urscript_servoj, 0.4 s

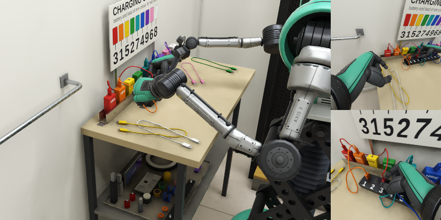R joints 40 30 -42 72 68 -40 21, 608 -98 53, -3 62 -79, 100 7 1, 1, tips 18 37 124, 15 62 126, 7 45 63, -10 43 57, -22 41 52. L joints 2 35 3 118 60 -62 28, 476 199 167, 7 -65 -76, -100 -4 -6, 12, tips 15 -27 124, 16 -66 126, 6 -44 74, -10 -40 66, -21 -39 59. Torso joints 308. Base. Camera 17 1188 744, 33 -80 -50, -91 -40 4
servoj([0.7048, 0.5211, -0.7355, 1.2566, 1.1893, -0.6964, 0.3681]) # right
rq_move(253) # right
set_thumb([0.018, 0.037, 0.124]) # right
set_index([0.015, 0.062, 0.126]) # right
set_middle([0.007, 0.045, 0.063]) # right
set_ring([-0.010, 0.043, 0.057]) # right
set_little([-0.022, 0.041, 0.052]) # right
servoj([0.0415, 0.6190, 0.0575, 2.0573, 1.0469, -1.0780, 0.4969]) # left
rq_move(222) # left
set_thumb([0.015, -0.027, 0.124]) # left
set_index([0.016, -0.066, 0.126]) # left
set_middle([0.006, -0.044, 0.074]) # left
set_ring([-0.010, -0.040, 0.066]) # left
set_little([-0.021, -0.039, 0.059]) # left
set_torso([0.308])
set_base([0.000, 0.000, 0.0000])

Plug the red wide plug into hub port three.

servoj([0.7073, 0.5306, -0.7328, 1.2679, 1.1923, -0.7148, 0.3796]) # right
rq_move(217) # right
set_thumb([0.015, 0.026, 0.124]) # right
set_index([0.015, 0.067, 0.125]) # right
set_middle([0.006, 0.044, 0.076]) # right
set_ring([-0.010, 0.040, 0.065]) # right
set_little([-0.022, 0.039, 0.057]) # right
servoj([0.0459, 0.6187, 0.0543, 2.0525, 1.0467, -1.0783, 0.4964]) # left
set_index([0.015, -0.066, 0.126]) # left
set_ring([-0.010, -0.040, 0.065]) # left
set_little([-0.021, -0.039, 0.060]) # left
set_base([0.000, 0.000, -0.0004])
